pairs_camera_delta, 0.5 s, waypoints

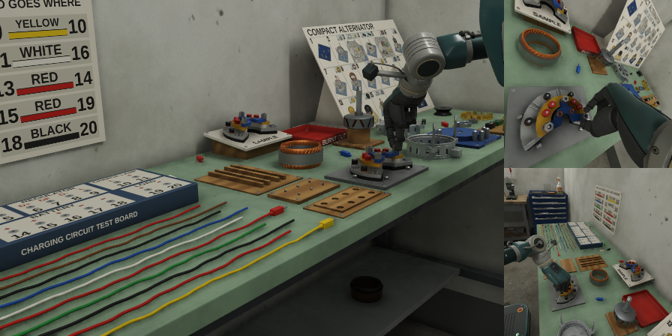R 314 -55 1321, 5 96 26, -13 -25 96, 5, tips 13 32 124, 16 60 126, 7 45 63, -10 43 56, -22 42 51. Base. Camera 368, -4 -96 -27

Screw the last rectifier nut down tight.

position x=+1 y=+0 z=-1 rotation rx=-2.4 ry=-49.2 rz=-13.1 grip=+4 thumb thumb_x=+1 thumb_y=-4 thumb_z=+0 index index_x=-1 index_y=+4 index_z=+0 middle middle_x=+0 middle_y=-1 middle_z=+9 ring ring_x=+0 ring_y=-2 ring_z=+9 little little_x=+1 little_y=-2 little_z=+8 | base forward=+0 left=+0 turn_left=+0.0
